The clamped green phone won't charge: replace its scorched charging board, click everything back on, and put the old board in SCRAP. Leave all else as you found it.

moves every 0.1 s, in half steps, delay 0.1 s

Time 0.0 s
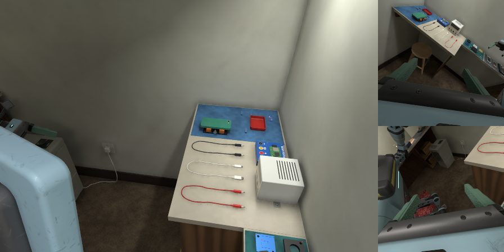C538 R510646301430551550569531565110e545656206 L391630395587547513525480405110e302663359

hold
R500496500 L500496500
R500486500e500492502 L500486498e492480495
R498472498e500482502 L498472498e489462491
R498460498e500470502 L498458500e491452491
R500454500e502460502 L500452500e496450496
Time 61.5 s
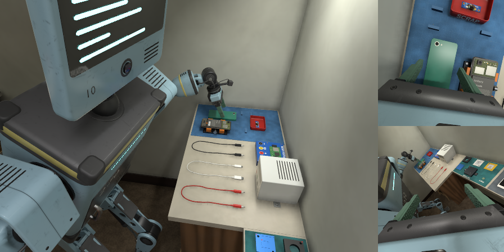C538 R484608283543551574572530437110e394619238 L547684518540592493484500401084e453654506

hold
hold
L500512502500498498500
L500522502
L500522500
L502518500
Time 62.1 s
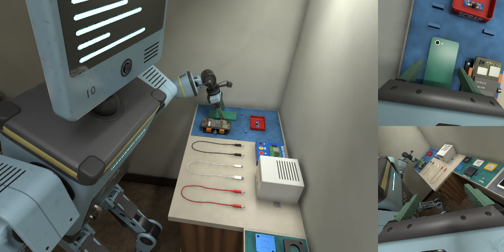C538 R484608283543551574572530437110e394619238 L546687518540591494485500401084e452655505

L502512500
L500504500
hold
hold
L500500500500500500474
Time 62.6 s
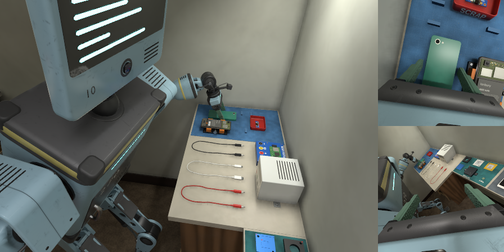C538 R484608283543551574572530437110e394619238 L547689518541591494485500401084e452656505

hold
hold
hold
L498490500
L498474500
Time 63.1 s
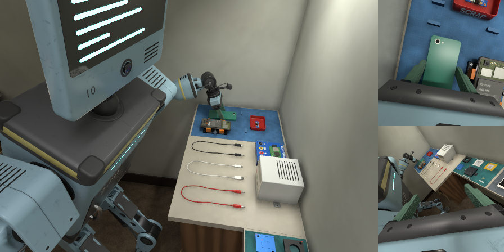C538 R484608283543551574572530437110e394619239 L547689518541591494485500401072e452656505

L497454490
L491434473
L479434450
L469448426e486504495
L463472414e481512488
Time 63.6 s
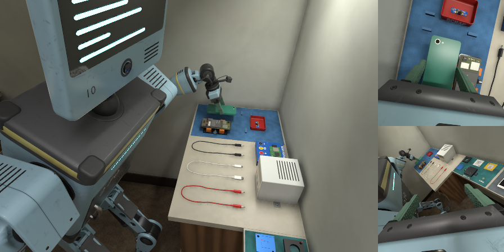C538 R484608283543551574572530437110e394619238 L543675510541591494485501401072e451653506

L463498412e478520482
L467520426e474522479
L481534454498502500500
L490538479
L497534494
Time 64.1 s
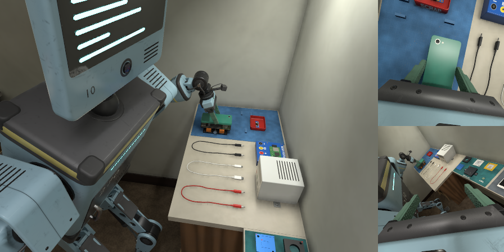C538 R484608283543551574572530437110e394619239 L536677492541591494485500401072e444658502

L500524498
L500510500
hold
hold
L500508502
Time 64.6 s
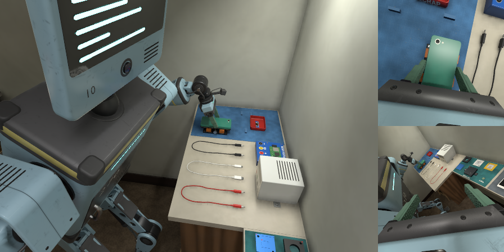C538 R484608283543551574572530437110e394619239 L535681491541591494485500401072e442660500

L500514502500498502500
L498518502
L498520502
L498526502
L498532502
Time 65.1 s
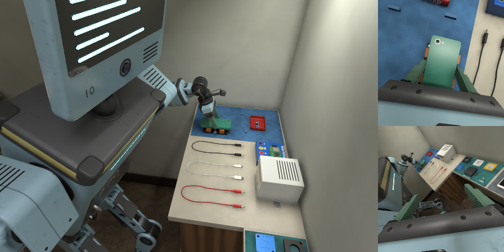C538 R484608283543551574572530437110e394619239 L536683491542591494485501401072e441660500

L496532502
L496530502
L498520502
L500508502
L500506500
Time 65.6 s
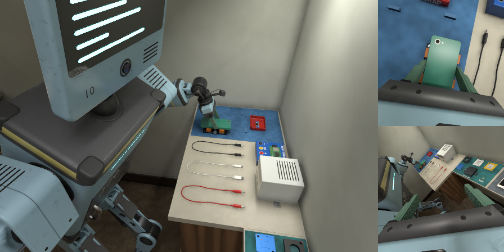C538 R484608283543551574572531437110e394619239 L536683491542591494485500401072e441660499

hold
hold
hold
L500500500500500500500
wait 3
L500500500500500500518
hold
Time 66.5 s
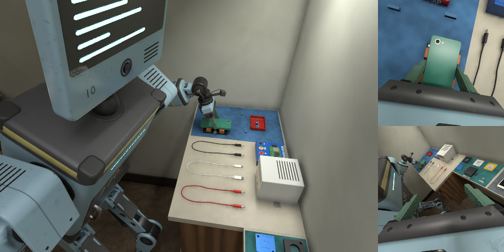C538 R484608283543551574572530437110e394619239 L536683491541591494485500401072e441660500

hold
hold
hold
L500484500500500502500
L498462500
L490442501
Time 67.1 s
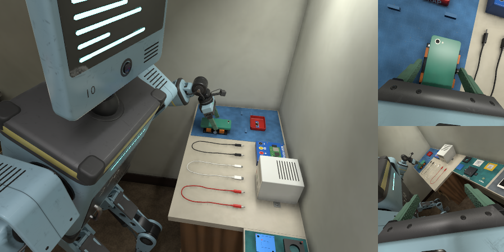C538 R484608283543551574572530437110e394619239 L535682491541591494485500401090e442660500

L479430504
L465428506e492476515
L453434507e468454523
L455450505e458446522
L467464505e471464511
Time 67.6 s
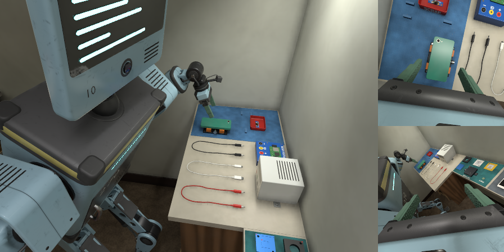C538 R484608283543551574572531437110e394619238 L528664493541591494486500401090e440652505

L481480504498500502500
L494494501
L500500500500500500500
hold
hold
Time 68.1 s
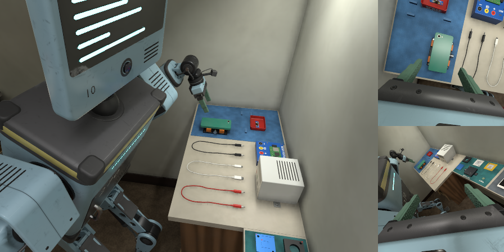C538 R484608283543551574572530437110e394619239 L523659493540591494485500401090e436648506

hold
hold
hold
hold
hold
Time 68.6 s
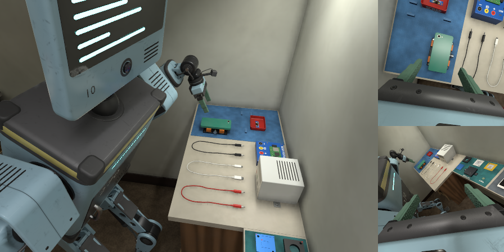C538 R484608283543551574572530437110e394619239 L523659493540591494485500401090e436648506

hold
hold
hold
hold
hold
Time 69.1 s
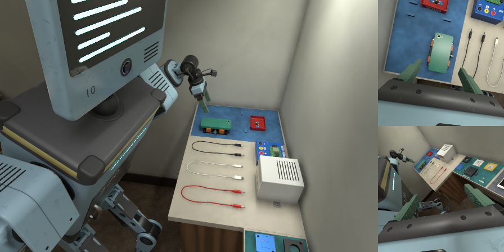C538 R484608283543551574572530437110e394619239 L523659493540591494485500401090e436648506

done
